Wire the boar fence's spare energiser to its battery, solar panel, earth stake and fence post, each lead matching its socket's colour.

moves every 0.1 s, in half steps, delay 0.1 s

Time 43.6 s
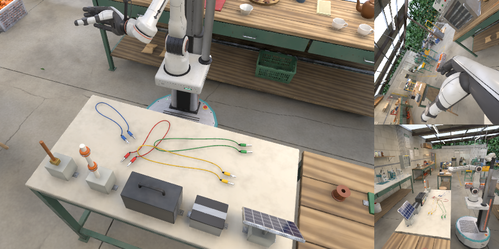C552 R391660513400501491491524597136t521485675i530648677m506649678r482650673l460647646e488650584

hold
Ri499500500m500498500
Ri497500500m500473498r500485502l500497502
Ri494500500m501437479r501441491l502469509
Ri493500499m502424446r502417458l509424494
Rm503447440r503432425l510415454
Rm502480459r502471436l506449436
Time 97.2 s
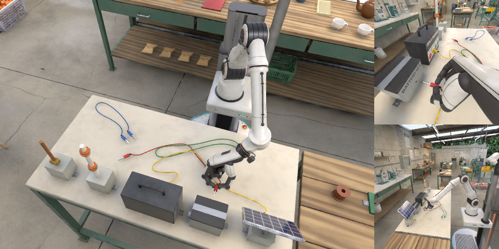C552 R534774375490582443405510530000t524551654i526579657m509564589r486561579l469559572e568661489

hold
hold
hold
R497498503
Rt502507497i501493496
hold
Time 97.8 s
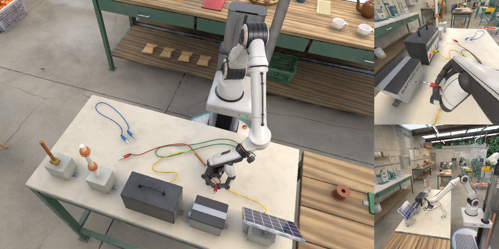C552 R534774375490582444405509531000t524550655i526579657m509564589r485561579l469559572e568661489

Rt502508497
hold
R499498502t502509496i502492495
R498500495503500503500
R495504487508498508500
R495508481510498511500
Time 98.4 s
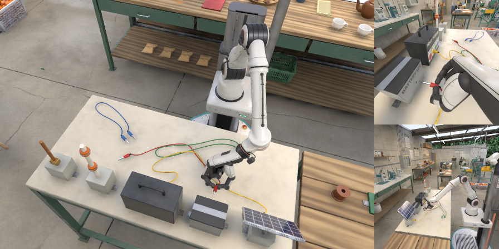C552 R534775374489583445405507530000t525551654i526579657m509564589r485561579l469559572e568661488

R494508480509498510500
R495506482506498507500t502510496i501491495
R495500487
R495496487
R494498489
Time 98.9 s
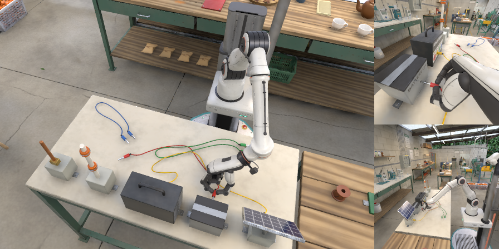C552 R532777369484585450404500529000t525551654i526579657m509564589r485561579l469559572e569666481

R496498489t502509496
R496498489t502506498i501494497
hold
R498498499
hold
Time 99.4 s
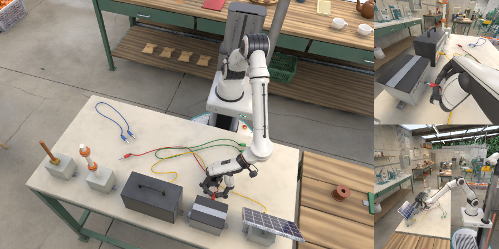C552 R531777366484585450404500529000t525550655i526579657m509564589r485561579l469559572e568667479

hold
R497498501t502509496i502492495m500500501r500501500
R498496499t502513494i502488493
R498496499i502487493
R499496497t502515493i503486492
R498496495
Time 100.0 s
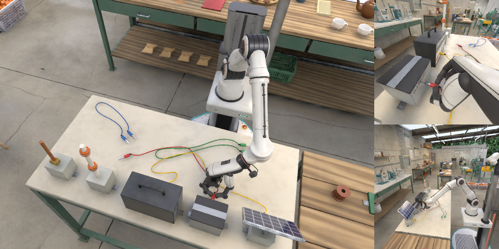C552 R531776366484585450404500529000t525551655i526579657m509564589r486561579l469559572e568667479

R496498494500502500500t502512495i502488494m500500499
R495498491500506500500
R497496488500510500500t503514494i503486492
R496498485500514500500t503517492i503484490
R494500484498516499500t504519491i504482489
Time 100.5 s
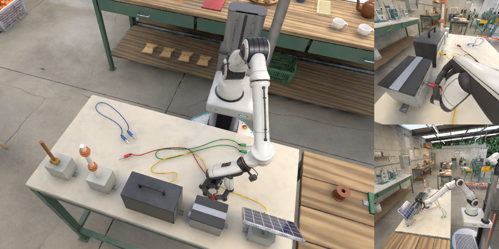C552 R530776363482585451406500534000t524551655i526579657m509564589r486561579l469559572e568669476

R493498482498512499500t505521489i504479487
R492498479t506524487i505477485
R490500478t506525487i505476484
R491498481
R492498483t505524487
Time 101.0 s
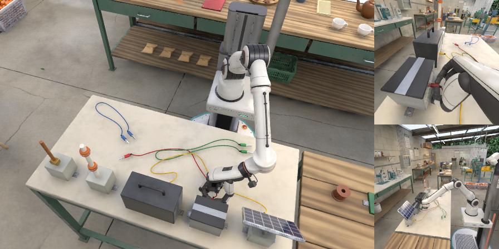C552 R529777360479585453409500541000t522551654i526579657m509564589r486561579l469559572e569674471

hold
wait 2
R496498494t505518492i504481489
R498498499t502506498i501493497
Rt500499500i501500500
R499496502t500498500i500501500
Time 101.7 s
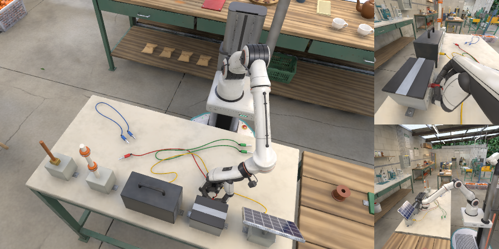C552 R529776360479585452409500541000t521551654i526579658m509564589r486561579l469559572e569674471

R502484512t500498500i500502500
R507468525t501497500i500503500
R510458533t501494500i499507500m500499503r500499502l500499502
R509456534t502493500i499509499m500499508r500500505
R507458534t502496500m500499508r500497508l501497507
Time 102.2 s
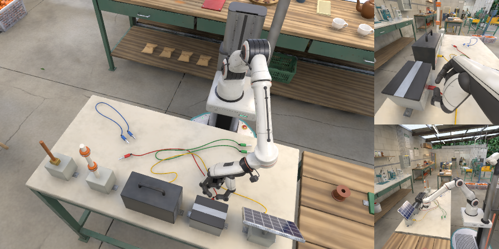C552 R531771363479585452409500540006t521547654i526584658m509564589r486561580l469559573e569669476

R509458534t502499501m500500509r500499504l501499504
R509456534m499500508r500496506l501498507
R508458532m499499507r500498507l501499506
R504474521t501500500m500500503r500498505
Rm500500502r500500503
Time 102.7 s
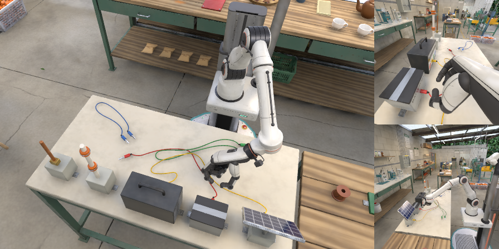C552 R533759372479585452409500540012t524543655i525591657m509562603r486557591l469555582e569662486

Rl501500501
Rr500501501
B500499500
B496493500
B489483500
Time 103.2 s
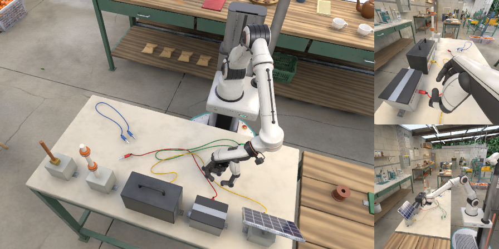C552 R533759373479585452409500541012t524543655i525591657m509562605r486557594l470555585e569662487

B482471500
B476460500
B471452500
R497498503500500500500 B469449500
R499498502 B469449500
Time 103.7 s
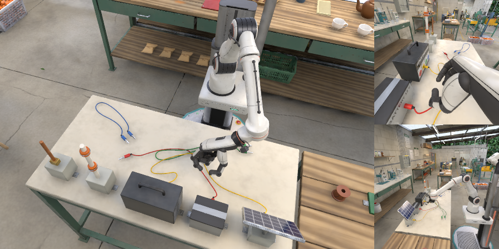C552 R520759387479585452409500541012t524543655i525591657m509562605r486557594l470555585e556662502

B470451501
B473457501
B479466500
B485476500
B493489500
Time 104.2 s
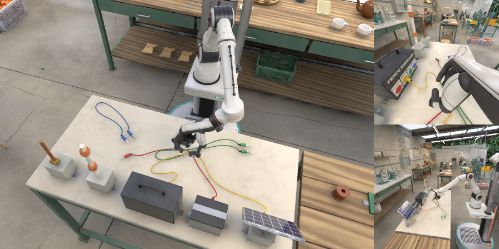C552 R500758408479585452409500541012t524543655i525591657m509562605r486557594l470555585e536662522

hold
hold
hold
hold
R479500508493510506500
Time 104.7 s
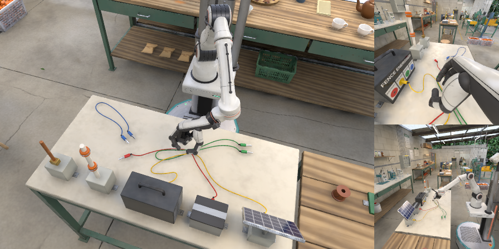C552 R498759410478585452409500541012t524543655i525591657m509562605r486557594l470555585e534662524

R460504513486518512500
R445510516483524514500
R438512517482528516500
R429514517481530518500
R425514518484530517500
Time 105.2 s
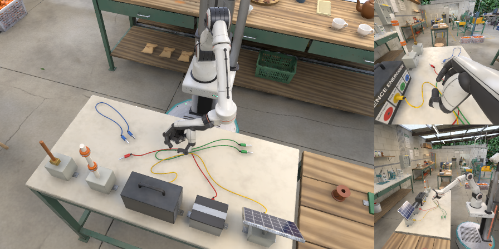C552 R487760413462577448417497556012t524543655i525591657m509562605r486557594l470555585e533664521

R414516517491532511500
R405518518498536506500
R406520516506534496500
R411520514512530488500
R418516513513526480500
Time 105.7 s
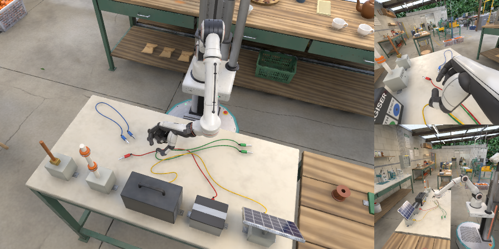C552 R462765417443571459437494578012t524543655i525591657m509562605r486557594l470555585e527673510

R425514511514522473500
R432514510511518470500
R440516509509512469500
R453520508506508476500
R469522506503504484500
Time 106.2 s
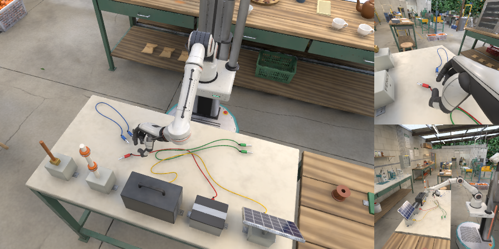C552 R444771421456587479453498588012t524543655i525591657m509562605r486557594l470555585e514682502

R485516504
hold
hold
R502496501500500500500
hold
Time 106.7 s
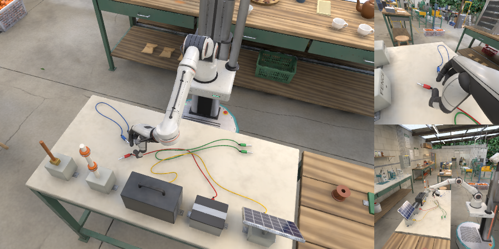C552 R440774422463591481454500589012t524543655i525591657m509562605r486557594l470555585e510685501

hold
hold
R499498502
hold
R500498500
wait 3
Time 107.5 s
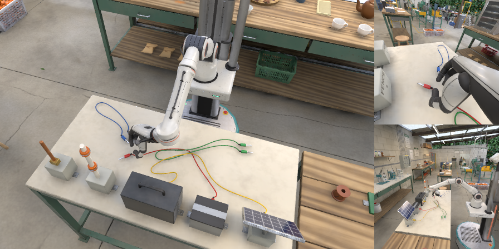C552 R440774421463591481455500589012t524543655i525591657m509562605r486557594l470555585e510685501

R484514502
R470530500499498502500
R466538498
R475534498500498500500
R486528498
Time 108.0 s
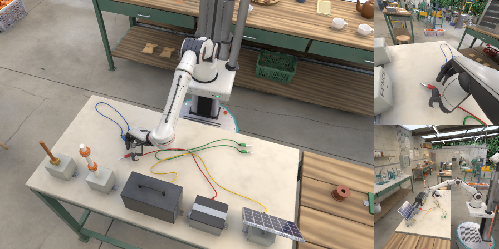C552 R434781421462591481454500589012t524543655i525591657m509562605r486557594l470555585e508688499

R494526499
R497520501
R499516502
R501510503
hold
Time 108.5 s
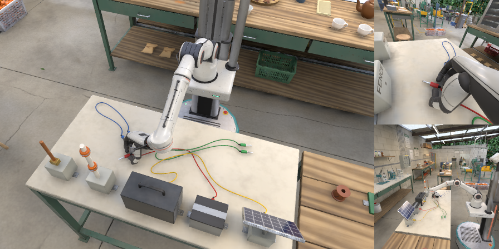C552 R433787420462591481453500588012t525543654i525591656m509562605r486557594l470555585e506692497

R501502503i499500500
hold
Rt500502500i500498500
Rt499504500i500496500
hold
Rt499503500i500496500
Ri501496501
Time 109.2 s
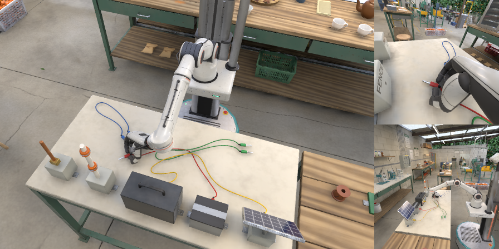C552 R433787420463591481453500588007t525547654i525588656m509562605r486557594l470555585e506692497

Rt500502501i501496501
Rt500503500i501495500
Rt500503500i500495500
Rt499503500i500495500
Rt500500499i500499499
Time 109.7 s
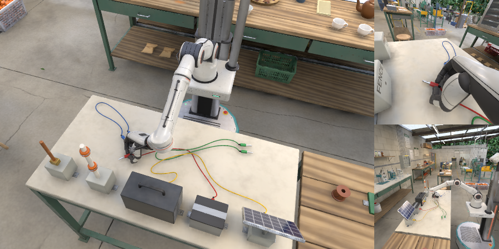C552 R433787420463591480453500588001t525549654i526582657m509562605r486557594l470555585e506692497

Rt500504498i500496497m500500497r500500496l500501497
Rt500507497i501493496m500500495l501500496
Rr500500496l501501496
Rt500508497i501493497m500500495r500500496l501501496
Rt500509497i501493497m500500496r500500496
